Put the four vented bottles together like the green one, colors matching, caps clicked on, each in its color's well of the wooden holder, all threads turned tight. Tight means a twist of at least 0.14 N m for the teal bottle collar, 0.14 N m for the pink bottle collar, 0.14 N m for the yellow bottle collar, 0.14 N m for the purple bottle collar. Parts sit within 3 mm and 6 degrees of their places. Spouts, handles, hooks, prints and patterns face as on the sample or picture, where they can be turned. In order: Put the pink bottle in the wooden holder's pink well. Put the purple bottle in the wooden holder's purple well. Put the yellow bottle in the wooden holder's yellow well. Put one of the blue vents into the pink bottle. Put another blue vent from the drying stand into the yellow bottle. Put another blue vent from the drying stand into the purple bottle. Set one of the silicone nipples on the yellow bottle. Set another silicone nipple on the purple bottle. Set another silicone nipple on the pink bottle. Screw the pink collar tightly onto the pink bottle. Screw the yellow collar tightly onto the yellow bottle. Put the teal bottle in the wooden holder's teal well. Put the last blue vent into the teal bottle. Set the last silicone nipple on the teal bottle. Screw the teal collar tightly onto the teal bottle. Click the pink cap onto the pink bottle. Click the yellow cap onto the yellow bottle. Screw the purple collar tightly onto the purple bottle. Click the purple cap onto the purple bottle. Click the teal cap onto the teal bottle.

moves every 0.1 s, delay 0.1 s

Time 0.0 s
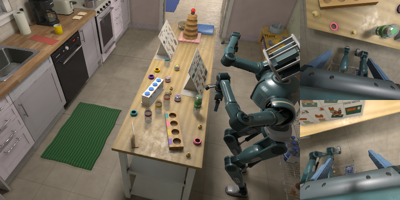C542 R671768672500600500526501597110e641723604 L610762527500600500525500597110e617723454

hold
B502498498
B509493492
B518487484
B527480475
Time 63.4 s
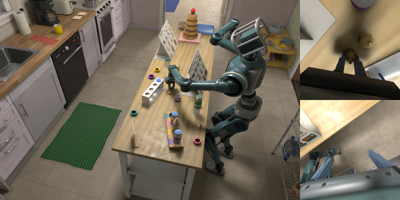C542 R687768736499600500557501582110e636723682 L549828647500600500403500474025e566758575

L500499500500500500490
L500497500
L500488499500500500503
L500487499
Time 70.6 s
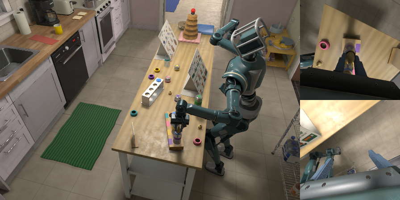C542 R687768736499600500557501582110e636723682 L547789494500600499400500508025e620742478

L499511507
L499510502
L500506500
L500503500500500500518
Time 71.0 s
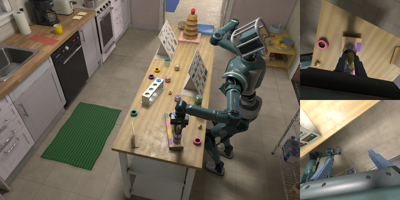C542 R687768736499600500557501582110e636723682 L547792496500600499400500508025e619742478

hold
hold
hold
hold
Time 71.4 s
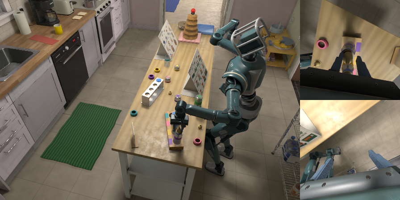C542 R687768736499600500557501582110e636723682 L547792496501600499400501508043e619742478

hold
hold
hold
hold
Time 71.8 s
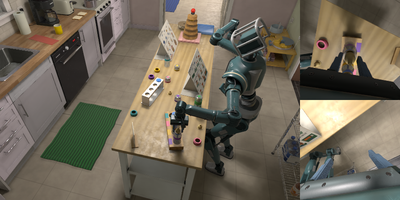C542 R687768736499600500557501582110e636723682 L547793496501600499400501508043e619742478

hold
hold
hold
hold
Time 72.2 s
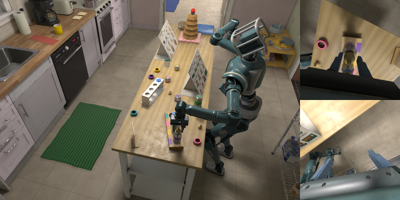C542 R687768736499600500557501582110e636723682 L547793496501600499400501508043e619742478

hold
L500498500
L500487500
L502475501
L509468508503504500500
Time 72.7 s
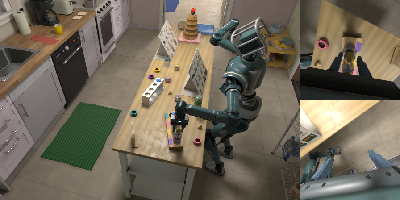C542 R687768736499600500557501582110e636723682 L547787496500600500400500508043e619741478

L517468516505508499504
L526477523507511499500e517490497
L532490528509514498500e524488496
L534507529509515497500e524498496
